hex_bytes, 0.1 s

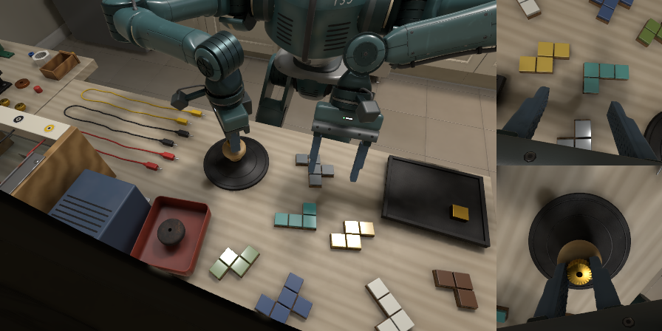R -59 472 395, 0 100 0, -37 0 93, 25. L 139 453 298, -16 84 -52, -96 -1 28, 68. Base. Camera 555, -4 82 57, 100 5 0

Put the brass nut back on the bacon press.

8027FC8008007FFA79FFF800800800800800800623800800800
